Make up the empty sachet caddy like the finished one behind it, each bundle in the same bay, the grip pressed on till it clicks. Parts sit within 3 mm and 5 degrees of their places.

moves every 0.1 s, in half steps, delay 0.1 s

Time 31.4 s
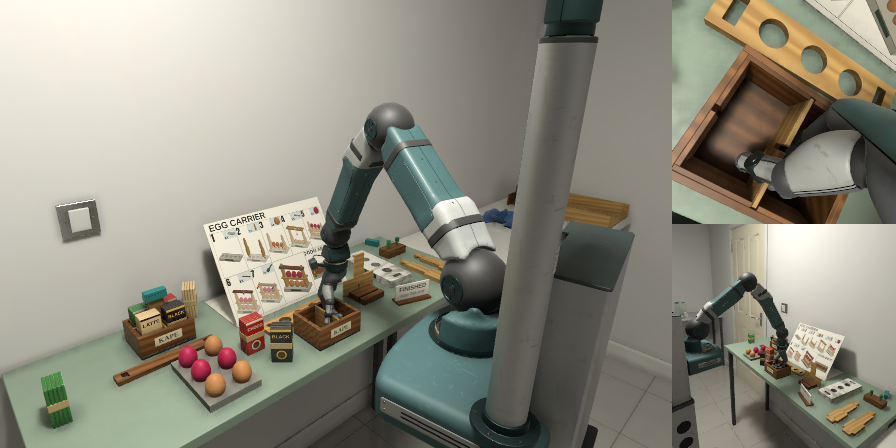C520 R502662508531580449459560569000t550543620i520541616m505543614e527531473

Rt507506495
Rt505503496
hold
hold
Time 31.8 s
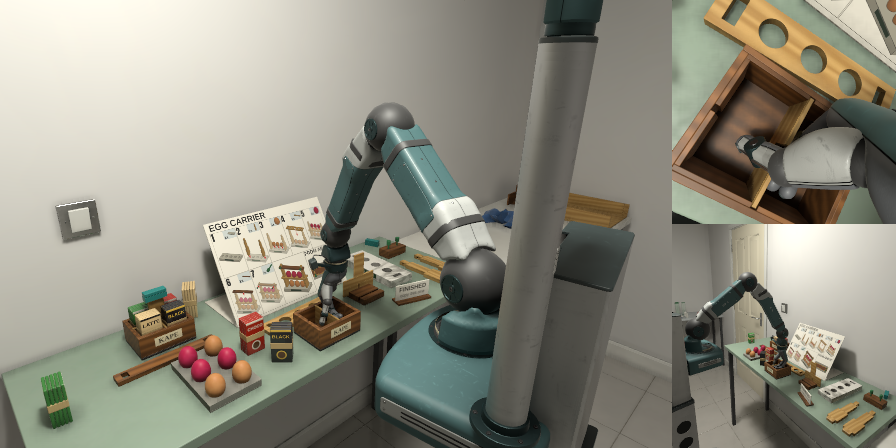C520 R502662508531580448459560569000t558552613i520541617m505543614e527531473

hold
R500478500
R501456503500502500500i500500501
R506448510500510500500
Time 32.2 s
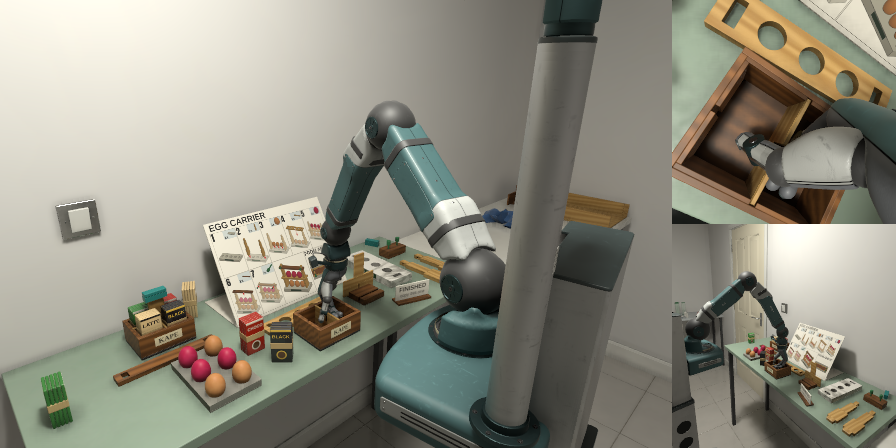C520 R502659508530580448459560569000t559552612i520541617m505543614e528530472

R510454522498520499500t498499502
R518464545498540499500t496497503
R525470564500558500500t495497503
R533472575500568500500t496497502
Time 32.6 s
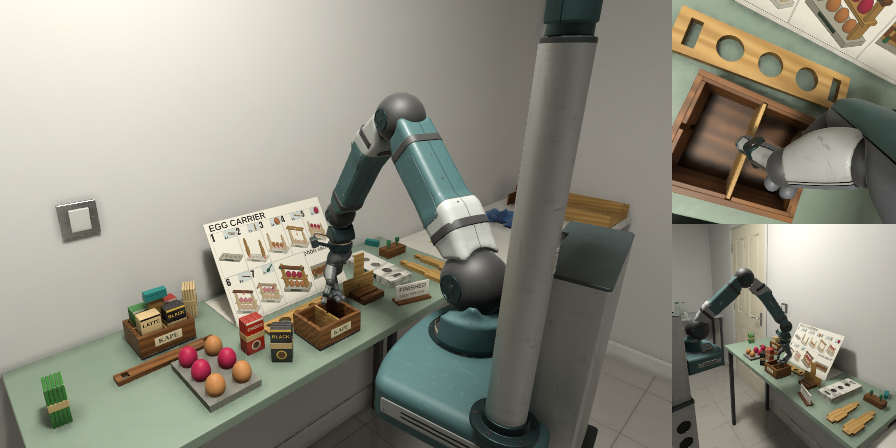C520 R504650515518580443476560576000t557550614i520541618m505543614e532526470

R537470580500572500500
R536468581500574500500
R535468583502574501500t499499501
R536468584502574501500
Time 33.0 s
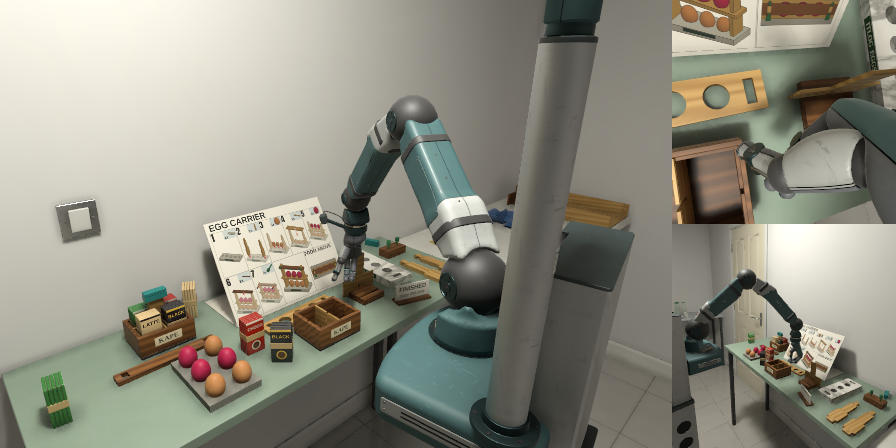C520 R510643532486580441519560578000t554548616i520541618m505543614e538528475

R537468582500572500500
R536470581500570500500
R532472577500568500500
R525476564502554501500
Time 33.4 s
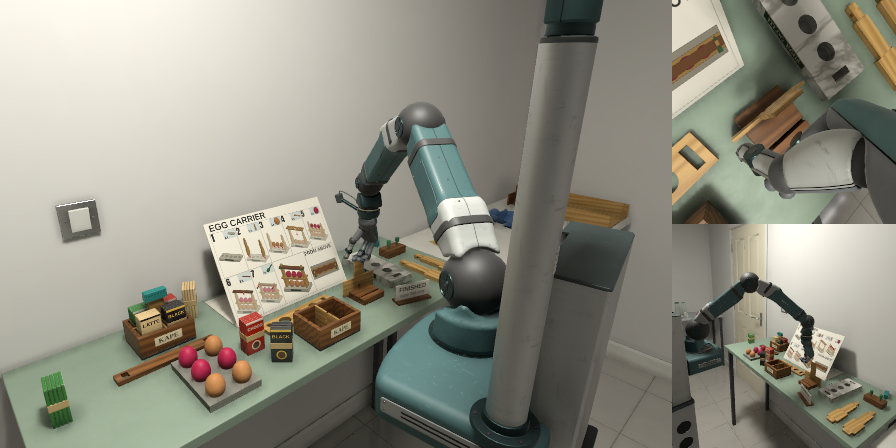C520 R517637551458580457556560557000t553547617i520541618m505543614e544531480

R518484545502538501500
R509492524500520500500
hold
hold
